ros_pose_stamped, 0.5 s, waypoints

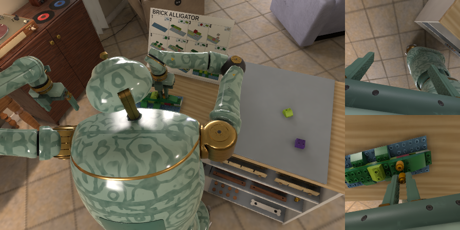R 478 -30 84, 0 0 -100, -19 -98 0, 14. L 335 354 196, 0 0 -100, 0 -100 0, 110. Base. Camera -162 -183 857, 56 11 -82, 5 -99 -11
right_pose: {position: {x: 0.4782, y: -0.0302, z: 0.0845}, orientation: {x: -0.996, y: 0.095, z: 0.000, w: 0.000}}
right_gripper: {position: 0.0143}
left_pose: {position: {x: 0.3350, y: 0.3536, z: 0.1964}, orientation: {x: -1.000, y: 0.000, z: 0.000, w: 0.000}}
left_gripper: {position: 0.1100}
base: {forward: 0.0000, left: 0.0000, turn_left: 0.000}

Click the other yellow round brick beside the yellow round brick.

right_pose: {position: {x: 0.4835, y: -0.0311, z: 0.0776}, orientation: {x: -0.996, y: 0.095, z: 0.000, w: -0.001}}
right_gripper: {position: 0.0003}
left_pose: {position: {x: 0.3349, y: 0.3534, z: 0.1965}, orientation: {x: -1.000, y: 0.000, z: 0.000, w: 0.000}}
base: {forward: 0.0001, left: 0.0000, turn_left: 0.000}
